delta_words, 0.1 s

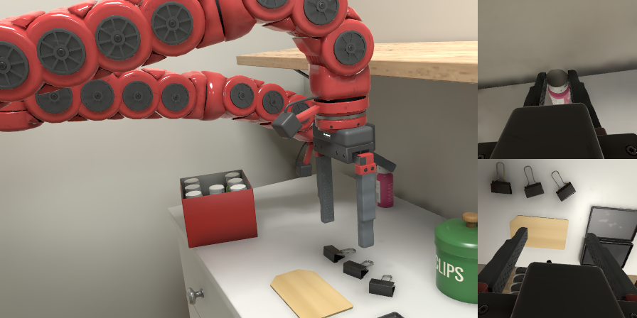R 116 265 570, 0 100 0, 36 0 -93, 80. L 260 285 882, 79 56 26, 31 0 -95, 28. Camera 376, -3 27 96, 99 11 0

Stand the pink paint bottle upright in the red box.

R right 0 tipaway 0 L right 1 near 1 tipaway 0 close 6
